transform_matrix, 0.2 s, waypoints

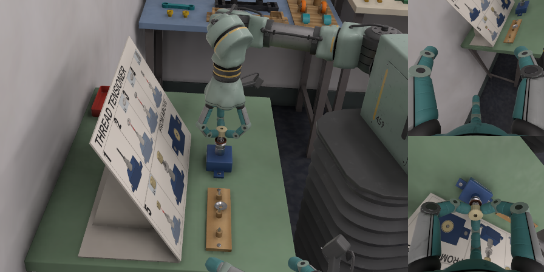R 438 -127 83, 0 0 -100, 12 99 0, 20, tips 0 -19 131, 15 9 131, -15 8 131. L 514 415 207, 45 -77 -44, -85 -52 4, 142, tips 0 82 147, 71 -41 147, -71 -41 147. Base. Camera 679 816 742, -17 -81 -56, -98 17 5
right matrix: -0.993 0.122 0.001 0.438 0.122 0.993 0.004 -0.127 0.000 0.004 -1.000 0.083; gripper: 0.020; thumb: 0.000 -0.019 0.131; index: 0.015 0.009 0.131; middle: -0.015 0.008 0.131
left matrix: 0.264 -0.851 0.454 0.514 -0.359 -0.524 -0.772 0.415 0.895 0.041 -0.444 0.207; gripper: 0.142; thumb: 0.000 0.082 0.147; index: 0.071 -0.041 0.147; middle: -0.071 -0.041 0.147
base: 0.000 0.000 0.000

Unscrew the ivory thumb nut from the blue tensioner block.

right matrix: -0.964 -0.266 -0.002 0.438 -0.266 0.964 0.003 -0.128 0.001 0.004 -1.000 0.084; gripper: 0.005; thumb: 0.000 -0.005 0.122; index: -0.003 -0.001 0.116; middle: 0.003 -0.001 0.116
left matrix: 0.263 -0.851 0.455 0.514 -0.360 -0.524 -0.772 0.415 0.895 0.039 -0.444 0.207
